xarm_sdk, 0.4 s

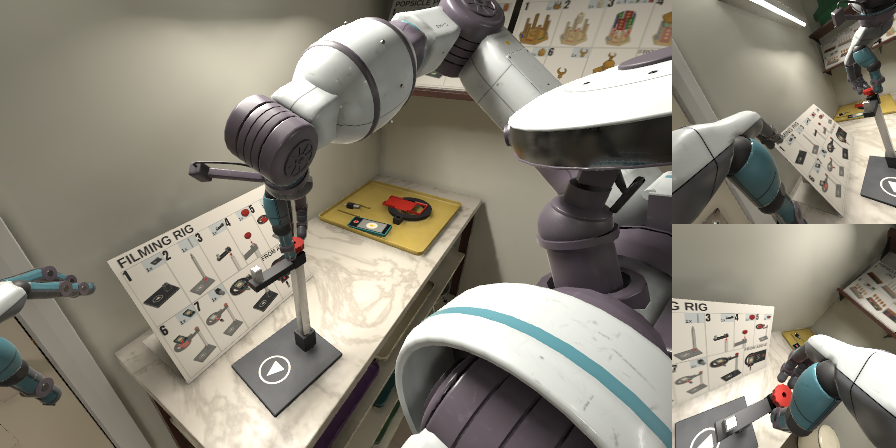R 498 175 1185, -1 -2 -100, 76 -65 0, 42, tips 21 27 153, 34 89 154, 9 89 154. L 528 529 1160, 30 -39 -87, -76 45 -46, 119, tips 21 14 152, 30 -130 154, 6 -130 154. Base. Camera 51 406 1524, 68 -51 -53, -61 -79 -3
right.set_servo_cartesian([498.4, 175.4, 1184.8, 179.8, 1.0, 49.5])
right.set_gripper_position(298)
right.move_thumb(21.0, 26.8, 153.0)
right.move_index(33.8, 88.9, 154.5)
right.move_middle(9.2, 88.9, 154.3)
left.set_servo_cartesian([527.8, 528.9, 1160.1, -152.1, -9.3, -125.6])
left.set_gripper_position(850)
left.move_thumb(21.4, 13.5, 151.9)
left.move_index(29.9, -129.6, 153.6)
left.move_middle(5.8, -130.1, 154.5)
base.move(0.0, 0.0, 0.0)

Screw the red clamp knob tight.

right.set_servo_cartesian([498.9, 173.6, 1184.7, 180.3, 0.5, 95.1])
right.set_gripper_position(300)
right.move_thumb(21.1, 26.9, 153.0)
right.move_index(33.8, 88.8, 154.5)
right.move_middle(9.2, 89.3, 154.3)
left.set_servo_cartesian([528.5, 528.5, 1160.0, -152.2, -9.3, -125.6])
left.move_index(29.9, -129.5, 153.6)
base.move(-0.1, 0.0, 0.0)
